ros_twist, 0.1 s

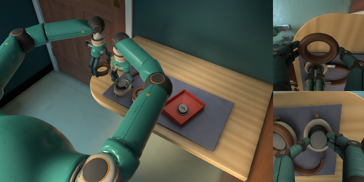R 595 4 61, -1 1 -100, 10 99 0, 37, tips 0 -28 145, 12 26 146, -12 27 147. L 612 127 90, 0 -1 -100, 100 -9 0, 87, tips 0 54 145, 12 -50 147, -12 -50 147. Base. Camera -68 -395 816, 62 30 -72, 46 -89 2

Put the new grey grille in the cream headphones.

right_twist: {linear: {x: -0.005, y: -0.001, z: -0.018}, angular: {x: 0.00, y: 0.00, z: 0.00}}
right_gripper: {position: 0.022}
right_thumb: {thumb_x: 0.000, thumb_y: 0.000, thumb_z: 0.000}
right_index: {index_x: 0.000, index_y: 0.000, index_z: 0.000}
right_middle: {middle_x: 0.000, middle_y: 0.000, middle_z: 0.000}
left_twist: {linear: {x: 0.000, y: 0.000, z: 0.000}, angular: {x: 0.00, y: 0.00, z: 0.00}}
left_gripper: {position: 0.072}
left_thumb: {thumb_x: 0.000, thumb_y: 0.000, thumb_z: 0.000}
left_index: {index_x: 0.000, index_y: 0.000, index_z: 0.000}
left_middle: {middle_x: 0.000, middle_y: 0.000, middle_z: 0.000}
cmd_vel: {linear: {x: 0.000, y: 0.000}, angular: {z: 0.00}}
